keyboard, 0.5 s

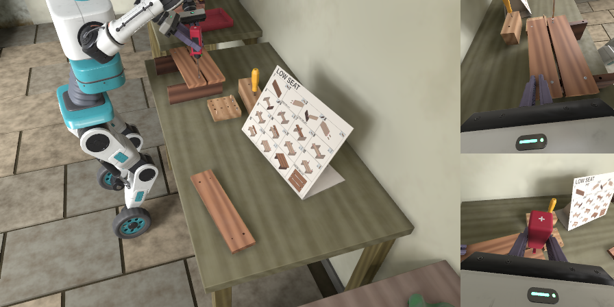R -129 738 1394, 77 63 -5, -6 0 -100, 42. L -148 880 1663, 27 70 -66, -93 1 -37, 9. Base. Camera 998, 0 70 71, 100 0 0

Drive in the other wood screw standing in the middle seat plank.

R> d2 f5 x13
